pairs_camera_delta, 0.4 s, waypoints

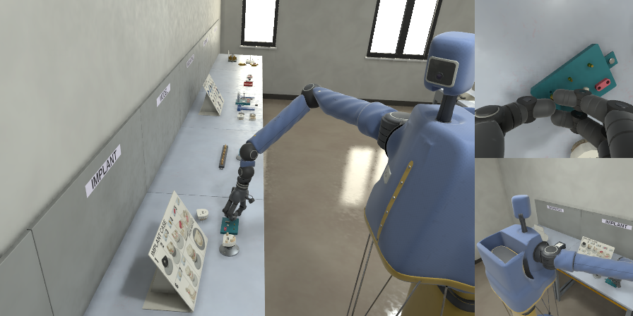R -21 299 1879, -24 89 39, -65 15 -75, 0, tips 0 -9 158, 15 8 160, -15 7 159. Base. Camera 1139, 4 -89 -45

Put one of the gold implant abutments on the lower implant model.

position x=+1 y=-39 z=-24 rotation rx=-0.1 ry=+0.4 rz=+0.2 thumb thumb_x=+0 thumb_y=+1 thumb_z=-1 index index_x=+0 index_y=+0 index_z=-1 middle middle_x=+0 middle_y=+0 middle_z=+0 | base forward=+0 left=+0 turn_left=+0.0
